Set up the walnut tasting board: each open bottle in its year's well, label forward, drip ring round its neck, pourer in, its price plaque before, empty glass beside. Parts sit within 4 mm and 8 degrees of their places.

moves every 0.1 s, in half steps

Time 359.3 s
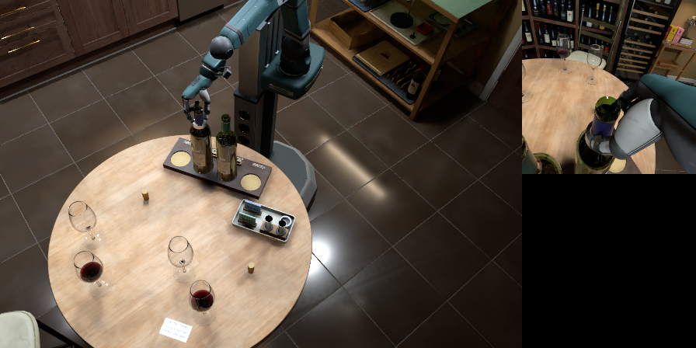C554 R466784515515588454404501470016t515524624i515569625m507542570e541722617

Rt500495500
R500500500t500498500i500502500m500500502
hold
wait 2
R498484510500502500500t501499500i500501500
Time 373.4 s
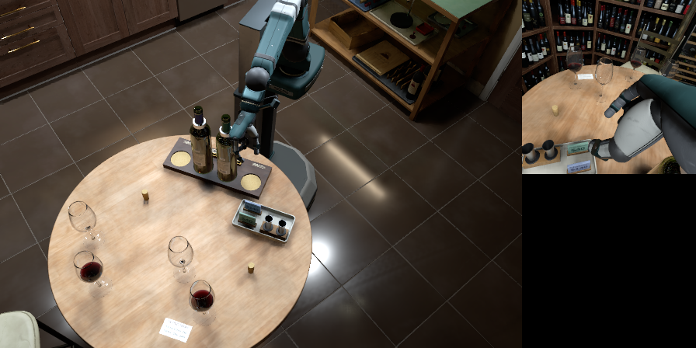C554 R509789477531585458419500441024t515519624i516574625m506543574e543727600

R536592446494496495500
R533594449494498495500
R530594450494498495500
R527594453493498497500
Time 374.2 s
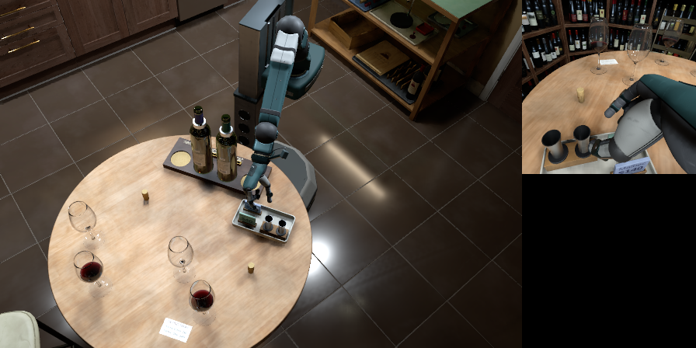C554 R521827457537580452421500439024t515519624i516574625m506543574e541743576

R504520491496500498500
R501506498
R500500500
hold
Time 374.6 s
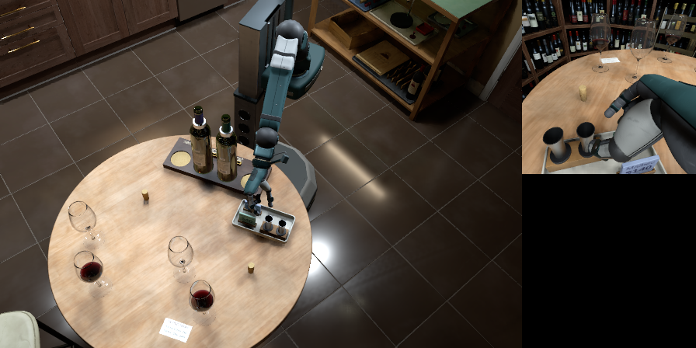C554 R522829456538579451421500439024t515519624i516574625m506543574e540744575

R501502498t500503500i499497500
R505516494t500504500i500498500
R511530485500498500500t500503500i500498500
R516540481500496500500t500503500i500498500
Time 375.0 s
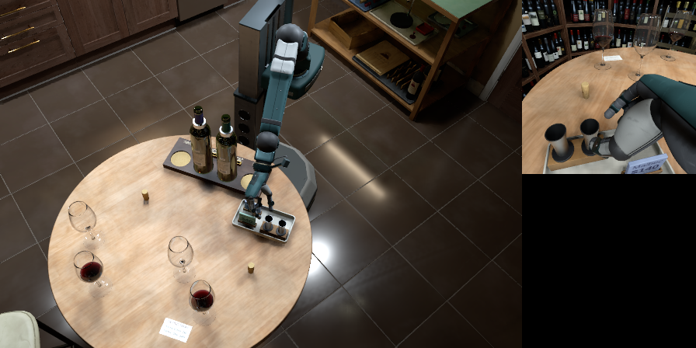C554 R523833454538579452421500438020t515522624i515572625m506543574e540746573

R516542481t500499500i500501500
R514536484500498500500t500503500i500497500
R510530487500498500500t500499500i500501500
R506516492t500503500i500497500
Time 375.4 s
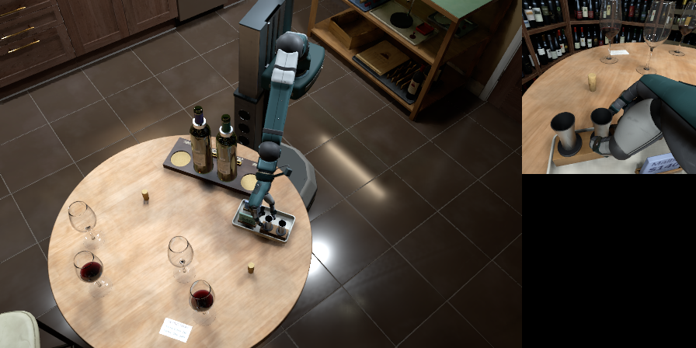C554 R526841450539579453423500437019t515524624i516571625m506543574e541752568

Rt500499500i499500500
Rt500499500
hold
Rt500504500i500496500
Rt500504500
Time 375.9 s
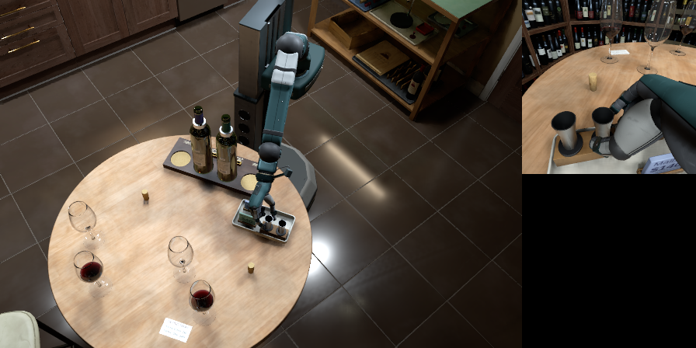C554 R526841450539579452423500437017t515525624i515570625m506543574e541752567

Rt500504500i500496500
Rt500504500i500496500
Ri500496500
Rt500503500i500496500
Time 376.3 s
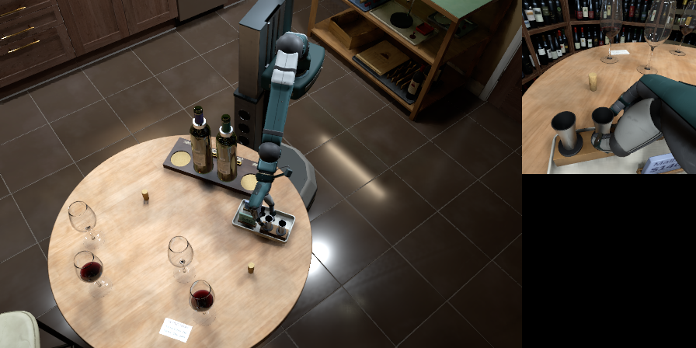C554 R526841450539579452423500437010t516529624i515565625m506543574e541752567

Rt499503500i500495500
Rt499503500i500495500
Rt500501500i499500500
Rt501505499i501495499
Rt501511497i502489496m500500497
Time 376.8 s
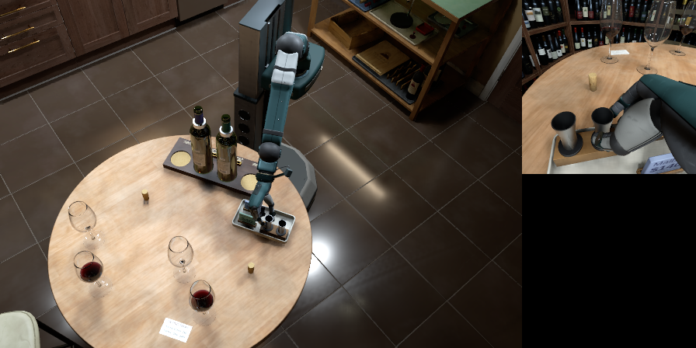C554 R526841450539579452423500437008t515530624i515563626m506543574e541752567

Rt502515495i503484494
Rm500500497
Rt501516495m500500497
Rm500500497
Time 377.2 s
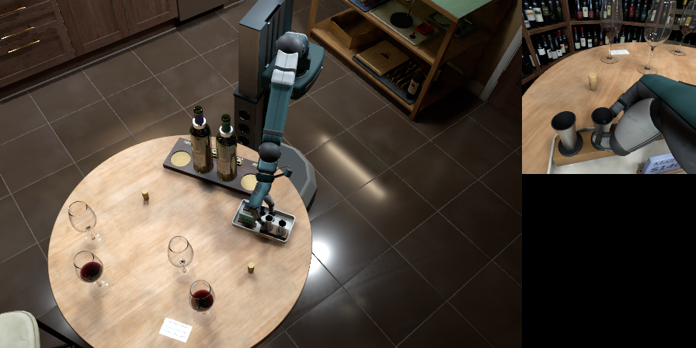C554 R526841450539579452423500437006t516531624i516561625m506543571e541752567

Ri502486496m500500497
Rm500500497
R500498500
R500486500t502515496i502485495m500500497
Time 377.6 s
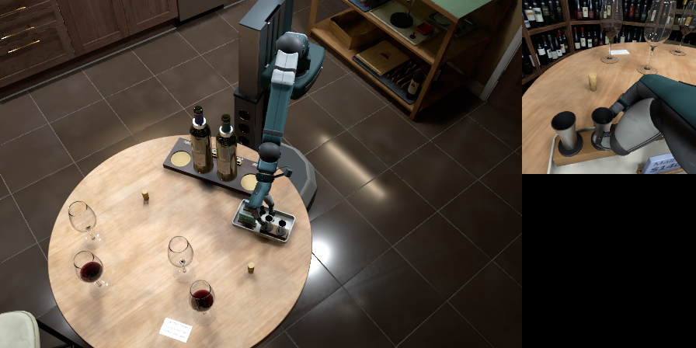C554 R526841450539579452423500437006t515532624i516562625m506544567e541752567

R500470500
R499452502m500500497
R499440502
R496438503
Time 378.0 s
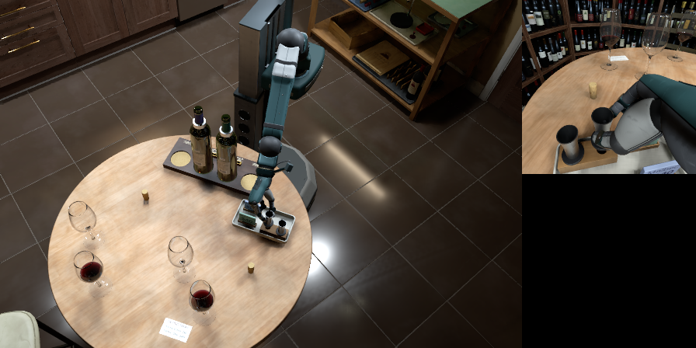C554 R526832450539579452423500437006t515532624i516562625m506544564e541748571

R492442507t502515495m500501499
R480434519502504501500
R466424530502506501500
R455414539502508501500
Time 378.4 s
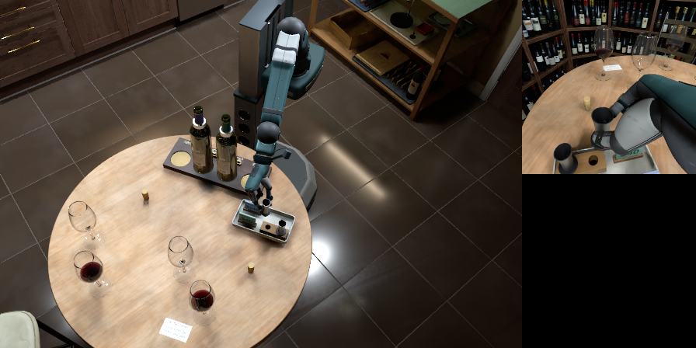C554 R523820453538579452421500438006t516532624i516562625m506544563e541741578

R449412542503508499500
R448412544504510500500
R448414546504510500500
R444414549502510501500
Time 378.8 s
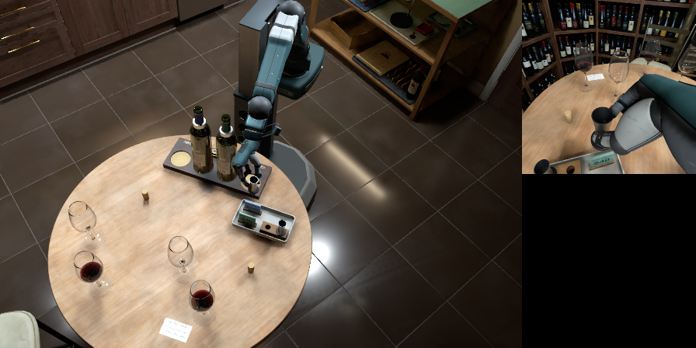C554 R511799464534580451417502444006t516532624i516562625m506545563e540733589

R442416553502510501500
R443420555502512501500
R442422559502512501500
R440426562502514501500
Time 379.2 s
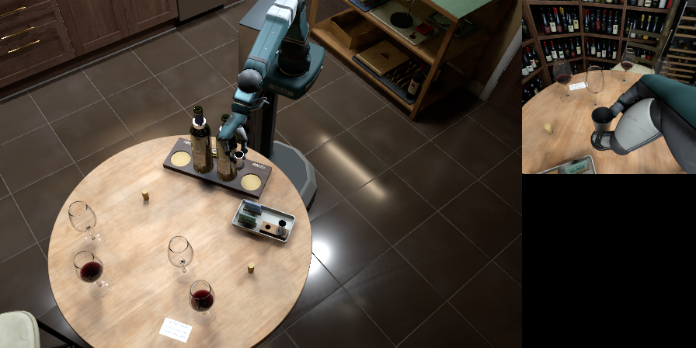C554 R499782475530581449413501452006t516532624i516562625m506545563e540728600

R441428565500514500500
R442432568500514500500
R442436572500516500500
R440438576498516499500
